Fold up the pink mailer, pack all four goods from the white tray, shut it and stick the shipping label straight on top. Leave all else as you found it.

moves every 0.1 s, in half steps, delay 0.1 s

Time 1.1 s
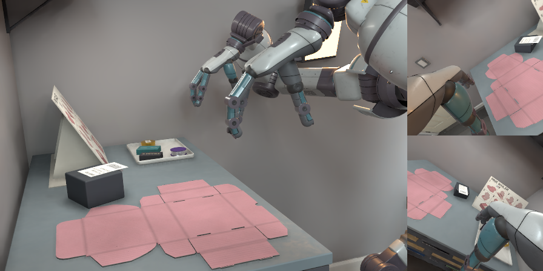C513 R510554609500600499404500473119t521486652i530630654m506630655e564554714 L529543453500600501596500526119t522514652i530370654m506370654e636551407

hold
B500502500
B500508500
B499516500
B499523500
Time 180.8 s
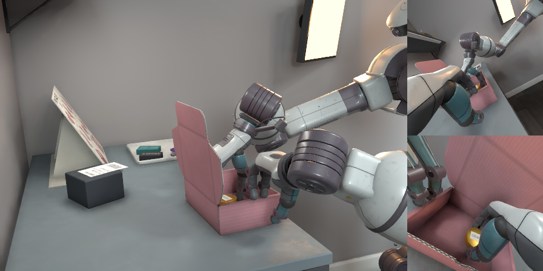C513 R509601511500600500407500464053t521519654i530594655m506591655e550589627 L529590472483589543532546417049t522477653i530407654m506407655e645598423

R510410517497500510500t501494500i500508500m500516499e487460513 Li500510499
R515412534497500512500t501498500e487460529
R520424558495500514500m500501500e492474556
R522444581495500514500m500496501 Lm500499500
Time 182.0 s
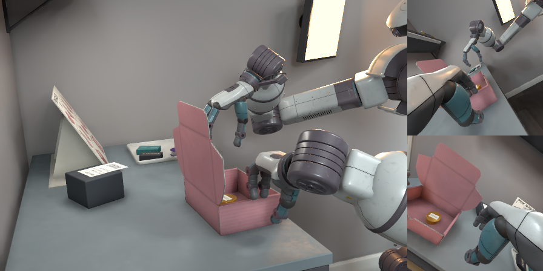C513 R509574557484598493409482461070t522512654i530603655m506603654e555583670 L529590472483589543532547417050t522477653i530407655m506406654e645598423

R436508590504474496500e538490582
R433508588504472496500 Li501510498m499500500
R433510588504470496500
R433510586502470496500
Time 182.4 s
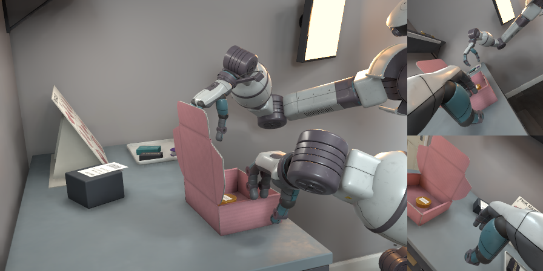C513 R497575577487599494418486445070t522512654i530603655m506603654e563581688 L529590472483589543532546417050t522477653i530407655m506406654e645598423

R433510586502470496500 Lm500500501
R433508586504472496500
R435508588504472496500
R435508586504470498500 Li500510499
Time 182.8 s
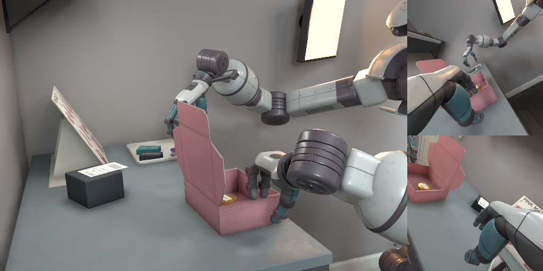C513 R485577593491599494430489429070t522512654i530603655m506603654e567580696 L529590472483589543532546417049t522477653i530407654m506407654e645598423

R433510586504470498500
R433510586504472496500 Lm500499501
R435510584504472496500e480472484
R435510584506470497500
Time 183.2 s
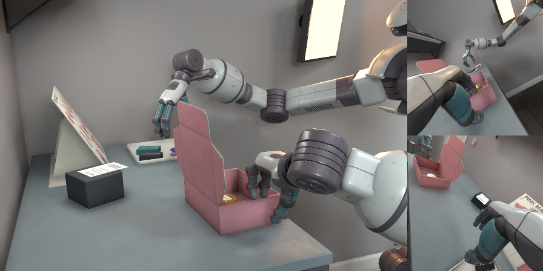C513 R470578614495600495450493414070t522512654i530603655m506603654e566577695 L529590472483589543532546417049t522477653i530407655m506407655e645598423

R435510586506470499500
R435514584506470499500
R438524580506472497500 Lm500498500
R440534574506472497500
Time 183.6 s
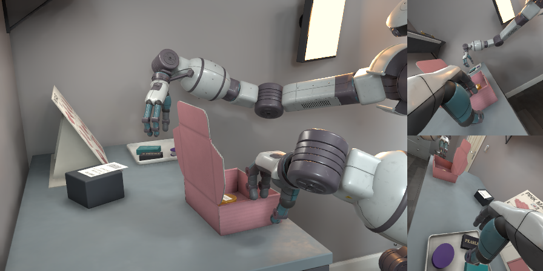C513 R456580633497600496470496405070t522512654i530603655m506603654e560570688 L529590472483589543532546417049t522477653i530407655m506407655e645598423

R449538563506476499500 Lm501498500
R459538550506480499500
R472528533508486499500
R487512513506494501500
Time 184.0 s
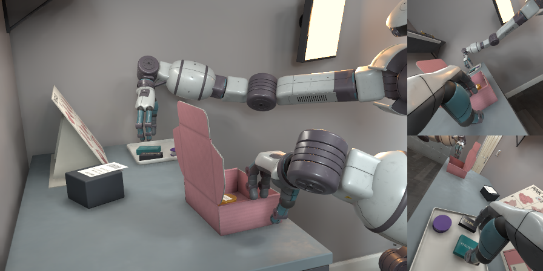C513 R446587647500600497488497401070t522512654i530603655m506603654e551558674 L529590472483589543532546417050t522477653i530407655m506407654e645598423

hold
hold
hold
Lm499499500
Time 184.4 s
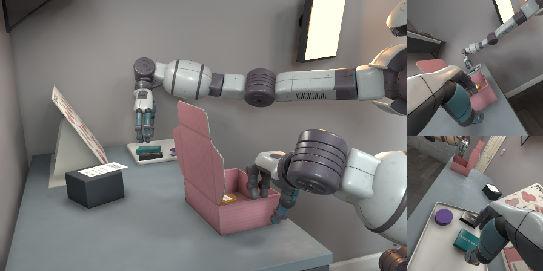C513 R445588649500600499491499400070t522512654i530603655m506603654e550555670 L529590472483589543532546417050t522477653i530407655m506406654e645598423

Lm499500501
R498502496 Li500510498
hold
hold
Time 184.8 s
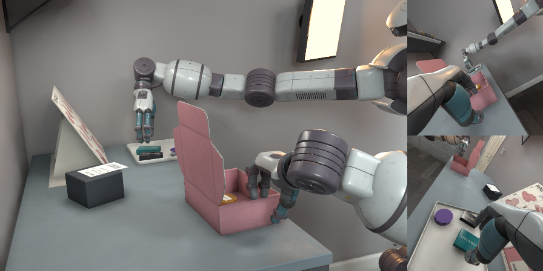C513 R444588649500600500491500400070t522512654i530603655m506603654e550555670 L529590472483589543532546417050t522477653i530407655m506407654e645598423

R498504498t500499500i500501500m500501500 Li500509499
R498518498t500497500i500503500m500503500
R498536500 Lm500498501
R496546500
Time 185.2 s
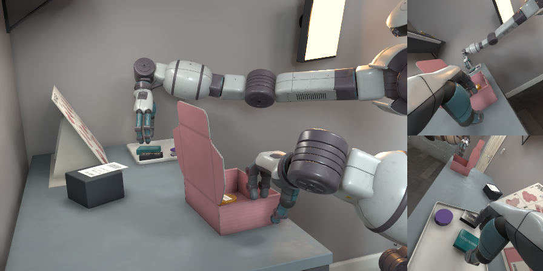C513 R445590648500600500491500400072t522512654i530604655m506604654e550556671 L529590472483589543532546417049t522477653i530407654m506407654e645598423

R496544500m500501500
R498538498
R498532498
R498520500
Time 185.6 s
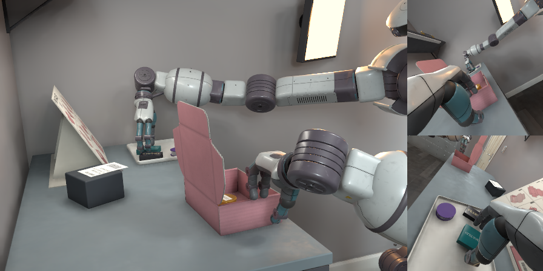C513 R444598649500600500491500400076t522510654i530606655m506606654e551561671 L529590472483589543532546417050t522477653i530407655m506407655e645598423

hold
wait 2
Rt500502499i500498499m500497500
Rt500504500i500496500m500495500
Ri500495500
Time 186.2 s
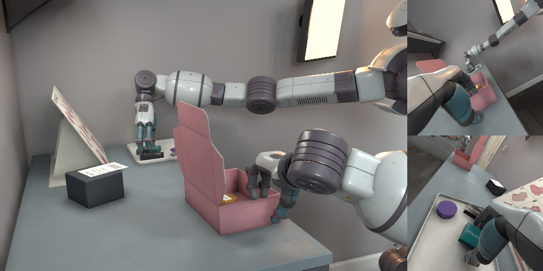C513 R444600649500600500491500400076t522510654i530606655m506606654e551562671 L529590472483589543532546417050t522477653i530407655m506407655e645598423

Rt500505500i500495500m500495500
Ri500495500m500495500
Rt500504500i500495500m500495500 Lm501499500
Rt500504500i500495500m500495500
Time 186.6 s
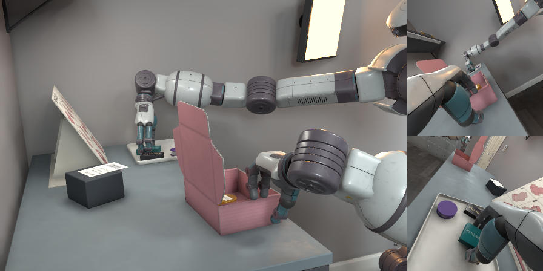C513 R444600649500600500491500400064t522516653i530600655m506599654e551562671 L529590472483589543532546417050t522477653i530407655m506407655e645598423

Rt500504500i500495500m500495500
Rt500504500i500495500m500495500
Rt499504500i500495500m500495500
Rt499504500i500495500m500495500
